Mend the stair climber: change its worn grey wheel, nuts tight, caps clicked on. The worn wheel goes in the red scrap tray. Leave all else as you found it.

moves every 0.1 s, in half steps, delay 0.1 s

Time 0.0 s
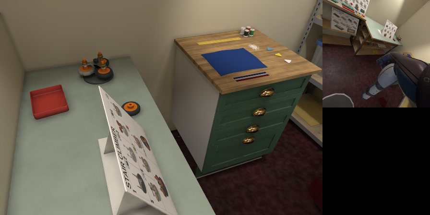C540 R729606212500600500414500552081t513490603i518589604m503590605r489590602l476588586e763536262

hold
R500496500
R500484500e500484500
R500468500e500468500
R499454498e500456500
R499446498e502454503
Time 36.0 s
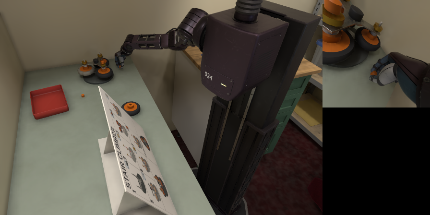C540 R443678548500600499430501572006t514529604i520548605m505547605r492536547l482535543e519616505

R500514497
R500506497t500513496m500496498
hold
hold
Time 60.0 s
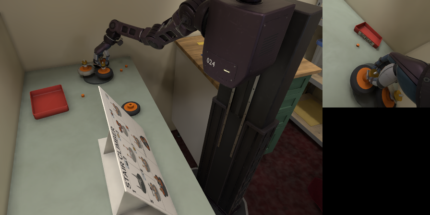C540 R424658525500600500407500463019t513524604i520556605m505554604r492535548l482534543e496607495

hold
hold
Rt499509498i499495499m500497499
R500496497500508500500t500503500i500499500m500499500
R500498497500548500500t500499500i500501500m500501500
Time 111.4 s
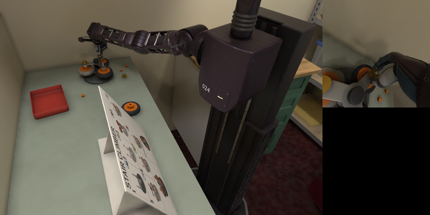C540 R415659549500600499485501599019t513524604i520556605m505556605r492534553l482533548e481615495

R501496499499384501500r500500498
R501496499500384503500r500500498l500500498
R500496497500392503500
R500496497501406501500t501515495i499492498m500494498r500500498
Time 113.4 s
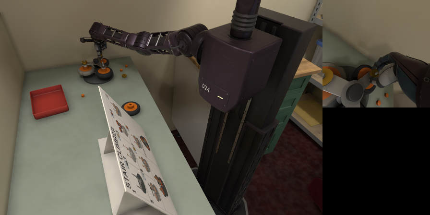C540 R415659549500600499472501596018t515525604i520555605m505556605r492534553l483533547e484617496

R504496499501380501500t498518494i499492498r500500498l500500498
R503496500501384501500m500492497r500500498
R503496500500396503500t498514495i499494498m500493498l500500499
R500496500500432503500t499505498i499498499m500497499r499500500
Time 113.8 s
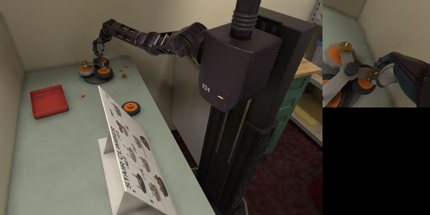C540 R415659549501600499413501549018t516525604i520555605m504556604r492533550l482533545e491617501

R500496500500474503500t500499500i500501500m500501500r500500501l500500501
R501496499500524500500t499498500i500503500m500503500
R503496497501564499500t499498500i500504500m500504500
R503498494500590500500m500502500e519542494
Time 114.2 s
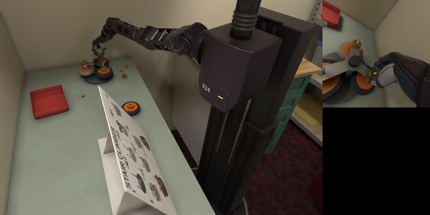C540 R415658550500600500404500528022t517522604i520557605m504557604r492533551l482533545e489613502

R500500494500608500500i500501500
R499500493500618500500t496504500i500497501m501497501r499500505l500500504
R497498494501612501500
R499498496501602501500t497501500i500496500m501496500
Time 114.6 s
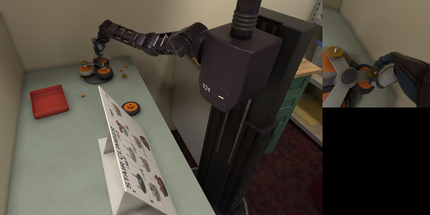C540 R416658549501600499444501583024t515522604i520559605m505558605r492533552l482533547e489619499

R501496499500582500500t500502499i500499499m500499499
R504496499501548499500t502510497i499496498m499495497r500501498l500500499
R506496497500502500500t503518494i499493498m499491496r500500497l500500498
R503498497500454500500t503519494i499492498l501500498
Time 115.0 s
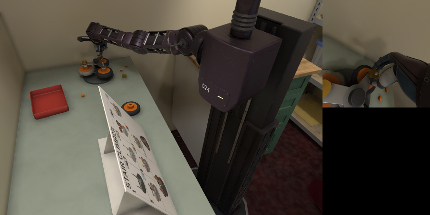C540 R415658549500600500497500600021t512523604i520556605m505557605r491534555l482533549e477613493

R504498499500424500500t502513497i499494499m500494499r500500498l501501498
R504496499500402500500t501513496m500494498r500500498l501501498
R503498500500386500500t500515495i499493498m500493498r500500498
R503498500500382500500t500517494i498491497m500492497r500500498l500500498
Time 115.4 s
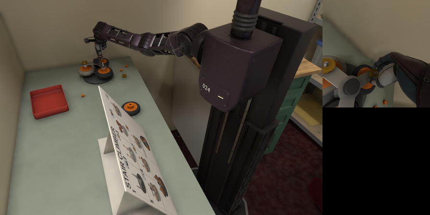C540 R415658549500600500454501589019t515525604i520556605m504556605r491534552l482534547e488619498

R501498499499390501500t499518494r500500498
R501496499499404501500t499515495i499492498
R500496497500434503500t499506498i500497499m500497499
R500496497t500499500i500501500m500501500r500500501l500500501
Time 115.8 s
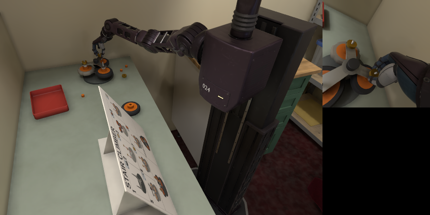C540 R415658549501600499406501533018t516525604i520556605m504555604r492534550l482534545e490614502

R502496496500522500500t499497500i500503500m500503500
R502498496500562500500t499498500i500503500m500504500
R503500494500586500500m500502500
R500498494500602500500t500498500m500501500r500500501l501500501
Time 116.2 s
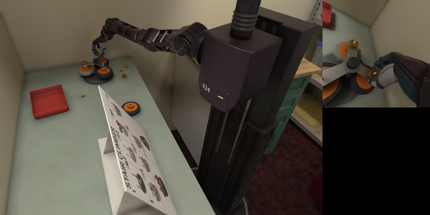C540 R415658550501600500408501539024t515521604i520559605m504558604r492533551l482534546e491616502

R500498494500616500500t497504501i500497501m501497501r500500505l501499504
R499500496500610500500l500499504
R499498496500598500500t498504500i500495500m501496500
R500498497500586500500t500504498i499498499m500498499
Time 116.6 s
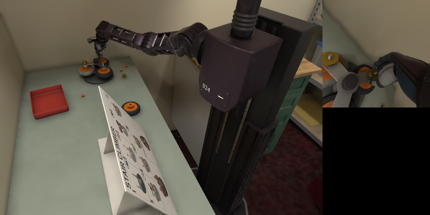C540 R415658549500600499458501591022t513523605i520558606m505557606r492533555l482533549e487618499

R501496499503556500500t502512496i499495498m500495498r500501498l500500499
R503496497501516501500t504520493i498492497m500492496r500500497l501500498
R503496497500466500500t505521493m500492497
R504496499497428500500t505521493i499492498m500491497r500500498l501501498
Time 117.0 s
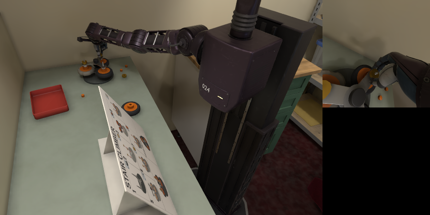C540 R415659549500600500497500600019t511524604i520556605m505556605r492534554l482533549e478613494

R504494499500404500500i499491498r500500498l501500498e563538529
R501494499499388501500t502520493r500500498l500500498
R501494499500382503500i499490497r500500498l500500498
R501494499501384501500
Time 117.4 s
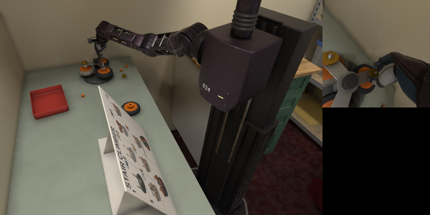C540 R416658549501600499441501581019t515525604i520557605m505555605r492534551l483533546e490619499

R500494497501392501500t500520493r500500498l500500498
R499492496501426501500
hold
Rr500501499l500501499
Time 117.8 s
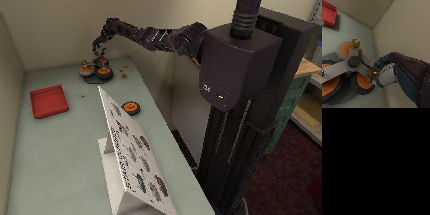C540 R415658550500600499403500523018t514524604i520556605m505555605r492534549l482533544e488613502

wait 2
Rt500513496i499494499m500496498
R500494494500506500500t500502500i500499500m500499500
R500494494501536499500t500498500i500502500m500502500
R502496496501570499500t500497500i500504500m500504500
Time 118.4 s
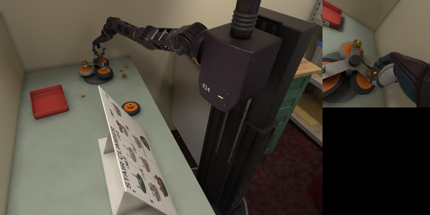C540 R415658550500600499402500522020t514523605i520556605m505555605r492534548l482534543e488612502

R503500494501594499500t501497499i500505500m500504500
R500502494500612500500i500501500m500503500
R499502496500618500500t499505500i500495500m500496500r500499507l500499507
R499500496501610501500t498505500i500495500
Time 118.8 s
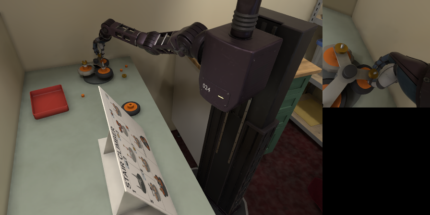C540 R415658549501600499431501573028t514519604i520561605m505559605r492534548l482534543e491618501

R499498496501600499500i500495500
R502498496501576499500t501504499i500499500m500499500
R504496499500540500500t502512497i499496499m500495498r500501499l501500498
R506498497500492500500t503518494i499493498m499490496r500500497
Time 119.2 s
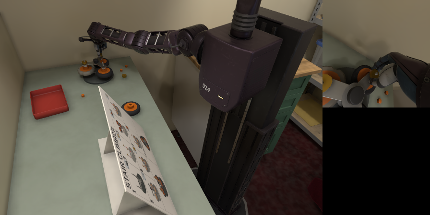C540 R415658549500600500492500600021t512523605i520555605m505557606r492533555l482533550e478613494

R506498497500448500500t502512496i499495498m499492496
R507496499500420500500t501513496i499494498m500491496r500500498l500500498
R506494500500400500500t499514496i499493498m500491497r500500498l500500498
R504494499500386500500t498516495i499491498m500490497r500500498
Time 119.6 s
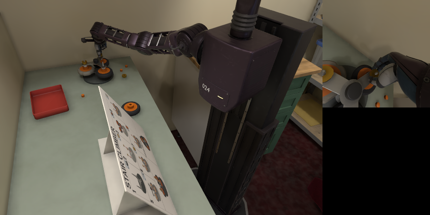C540 R415658549500600499467501594018t516525604i520555605m505556605r492534552l482533547e485617498

R504494499499382501500t497519494i499490497m500490496r500500498l500500498
R503494500500390503500r500500498
R501494499500406503500t498513496i499493498m500492497
R501494499501442501500t499504499i499498500m500498500r500500501l500500501
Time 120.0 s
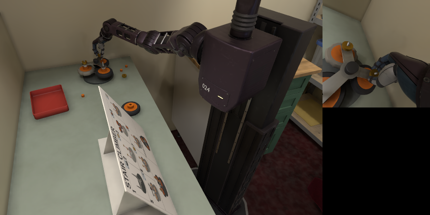C540 R415658549501600499410501544018t516525604i521554605m505555605r492533550l482533545e491616502

R501494499501486501500t500499500i500502500m499501500
R503496497500536500500t499497500i500504500m499504500
R503498497500570500500t499497500i500504500m500504500
R502500496500592500500
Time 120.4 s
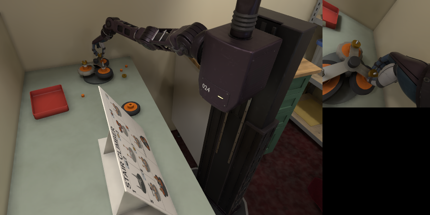C540 R415658550501600500405501530022t517522605i521557605m505557605r492533551l482533546e490614502

R500500494500608500500
R499500493501614501500t497505500i499495500m500495500r499500505l500500504
R499498496501606501500
R499500496500592500500t497502500i500499500m500499500
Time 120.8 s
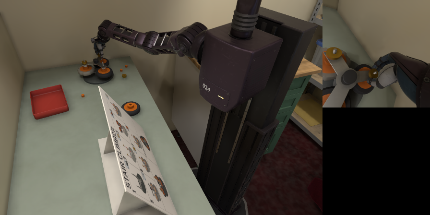C540 R416658549501600499446501584025t515521605i520558605m505558606r492533552l482533547e490618500

R500498497500578500500t500508498i500497499m500497498r500501500
R503496497500548500500t502516495i499494498m500492497r500500498l500500498
R503496497500510500500t504521493i498490497m500489496l501500498
R503496497500464500500r500500498
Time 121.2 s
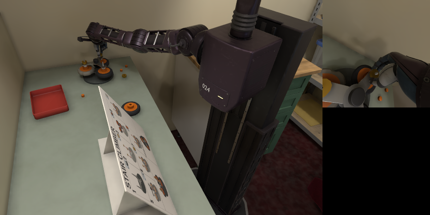C540 R415658549500600499496501600020t512524604i520556605m505557605r491534555l482533549e478612494

R504496499500430500500t504515495i499493498m500493497r500500498l501501498
R504494499499406501500t503518494i499491498m500492497r500500498
R504494499499390501500t502520493i499490497m500491497r500500498l500500498
R501494499501380501500i498489497r500500498l500500498
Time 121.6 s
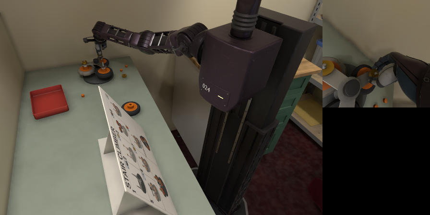C540 R415658549501600499458501591019t515524604i520556605m505555605r491534552l482534547e487617499

R501494499501386501500t500520493r500500498
R500494497500394503500r500501498l500500498
R502492496500426503500e469450504
R502490496501466501500e481464504
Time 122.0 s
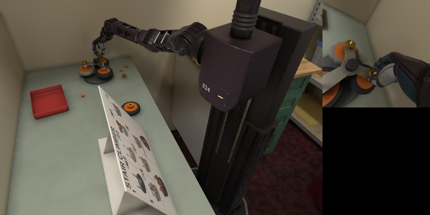C540 R415658550501600499406501534019t516524604i520556605m505555605r492534550l482534545e490614502

Ri499489497r500501498l500501499
hold
hold
Rt499514496i499493498m500495498
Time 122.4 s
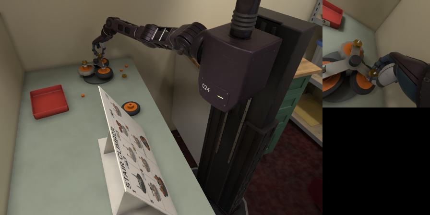C540 R415658550500600500402500520019t516524605i520556605m505554605r492535547l482535543e489610503

R502492496500508500500t500503499i499498499m500499499r500500501
R502496496500540500500t500499500i500502500m500502500
R503500494500574500500t500497500i500504500m500504500e528538501
R503504494500596500500t500496499i500505500m500505500
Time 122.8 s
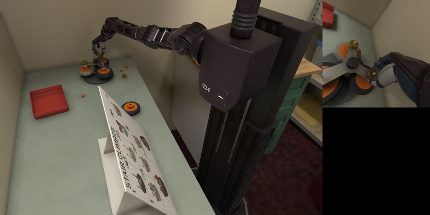C540 R415657550501600500407501536022t515522605i520557605m505556605r492535548l482535543e491612504

R500504494500612500500t501497500m500504500
R499502496500614500500t499498500i500501500r500500502l500500501
R499498496501600501500t498499500r500498503l500500503
R502498496501586501500r500499505l500499503
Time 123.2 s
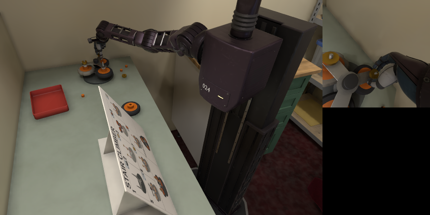C540 R415658549500600499456501590030t515518605i520561605m505560605r492535549l482535544e490616501

R503498497500576500500t498505500i500495500m500495500r500499506l501498506
R503496497500548500500r500500504
Ri500495500m500495500
Ri500499500m500499500
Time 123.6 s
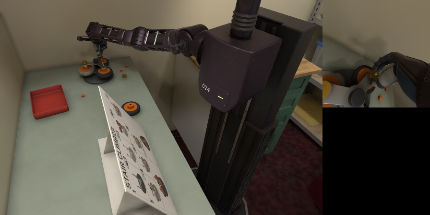C540 R415658549499600500497500600023t513522605i520557605m505557605r492533555l482533550e478611495

R504498496500494500500t500510497i499496499m500496498r500501498l500500499
R504500496499468499500t501518494i499493497m500492496r500500497l500500498
R503500497499436499500t501516495l501500498
R504496499500416500500t500511497i499494499m500494498r500500498l501500498e563534529
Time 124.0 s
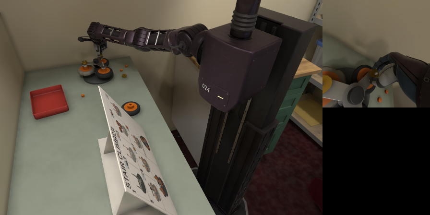C540 R415658549500600499484501599019t514524604i520555605m505556605r492534553l482533549e480612496

R504496499501400501500i499495499r500500498l501500498
R504496499501388501500t500514495i499493498m500492497r500500498l500500498
R503496500501390501500t500516495i499492498m500491497r500500498l500500498
R503498500500398500500t500517494r500500498l500500498
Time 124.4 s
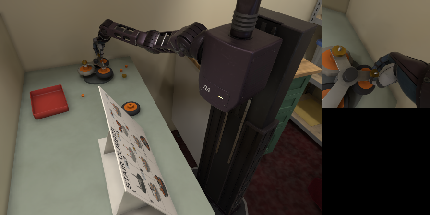C540 R415658549500600500423501564019t514524604i520555605m505556605r492534551l483533546e492617502

R501498499499414501500r500500498
R501496499500448503500r500501498l500501498
R501494499
R501496499500498500500
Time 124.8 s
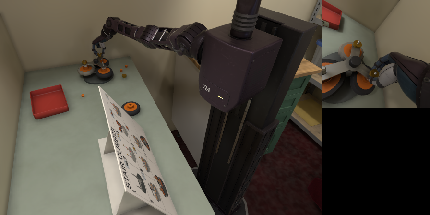C540 R415658549499600500402499520018t514524604i520555605m505556605r492534548l482533544e489611503

hold
Rr499501499l500501499
hold
hold
R500484497501524499500t499514496i499494498m499493497r500501499
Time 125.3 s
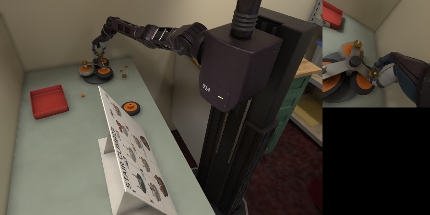C540 R415657549500600500402500520018t514524604i520555605m505556605r491535547l482535543e488611503

R501466499500558497500t498512496e525526504
R504454499500570500500t498511497i499495499m500494498
R508458503499548501500m500495498
R521472511500526500500t498510497i499496499
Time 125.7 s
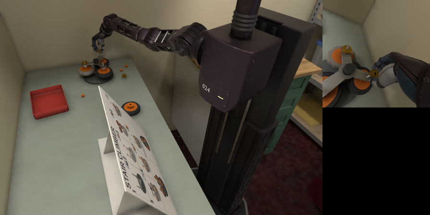C540 R416651550500600500414500551019t513524604i520555605m505556605r492536547l482535543e493615504

R542498521500520500500t500508498i499497499m500495498
R560532532500526500500t500505499i500499500m500496499
R568566538500534500500
R564590536501538499500
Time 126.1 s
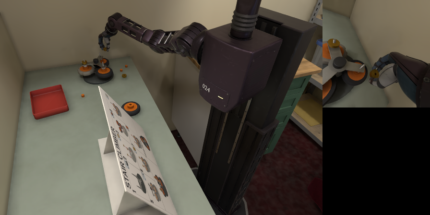C540 R424653555500600499424500565020t512523604i520555605m505556605r492536547l482535543e498618505

R551600529501538499500t501508498i499496499m500494498
R535594517501532499500t501510498i499495499m500493498
R520578506500524500500t501511498
R510558502500516500500t501512497m500493498
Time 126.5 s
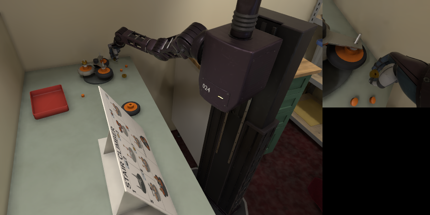C540 R434673561500600500442501581019t512523604i520554605m505556605r492536547l482535543e502626502

R504540499500510500500
R503524497503506500500i499495498
R502514496t501509498i499496499
R500508497t501507498i500497499m500494498
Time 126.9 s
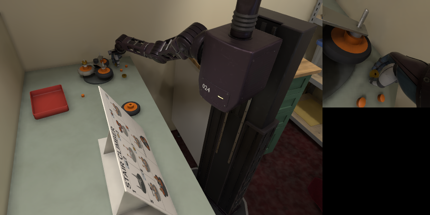C540 R435681561500600500447500585019t512524604i520554605m505556605r492536547l482535543e500628500

hold
Rt501508498m500495498
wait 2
Rt501505499i499499500m500497499
Rt500501500i500499500m500499500
Rt500498500i500502500m500502500
Rt500496500i500504500m500504500
R502494496t500494500i500507500m500506500r500499501l500500501
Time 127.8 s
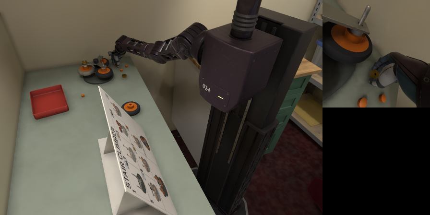C540 R434681561500600500447500585021t513522605i520555605m505556605r492536547l482535543e500628499

R502484496l501498502
R502468496t500497500r500500504l500499504
R500454497r500499503l500499503
R495432494r500499506
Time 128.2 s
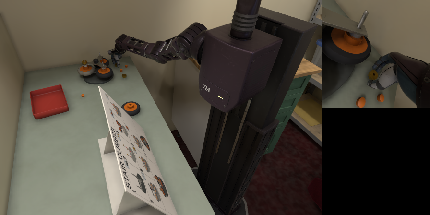C540 R435679561500600500447500585033t513516605i520562605m505562605r492535549l482533545e501628500

R488412487l501499504
R470396470500496500500r500500504
R452392454499494499500t500501500l500500502
R429406435499492499500r500500501l500500501e457458504
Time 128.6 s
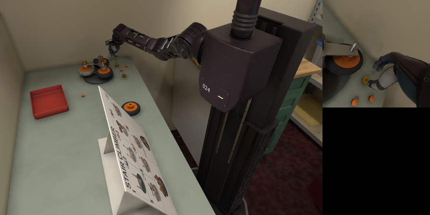C540 R432663559500600500447500585034t513516605i520562605m505562605r492534555l482532549e502625502

R413428420500490500500e445458496
R404456411500488500500
R404478411500486500500
R411496419499484501500
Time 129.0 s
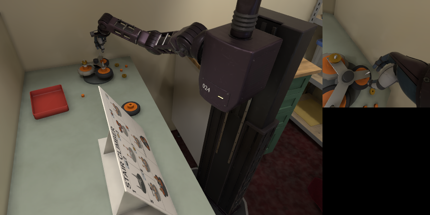C540 R416648545500600500441500581033t513517605i520562605m505562605r492534556l482532550e492618502

R428506433499484501500
R451512453499484501500
R469514469499486501500
R485510484499490501500
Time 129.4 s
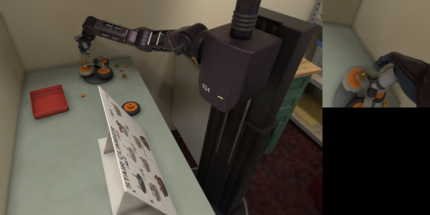C540 R400648531501600500433500574033t513517605i520562605m505562605r492534556l482532550e482613497

R496504493
hold
hold
hold
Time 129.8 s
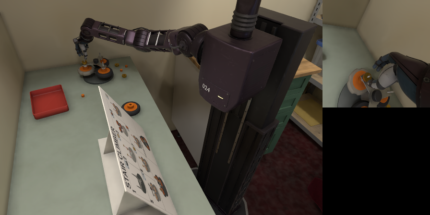C540 R398650530500600500430500571033t513517605i520562605m505562605r492534556l482532550e481613496

hold
hold
R503500497
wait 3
R501508499500514500500
R501518499500526500500
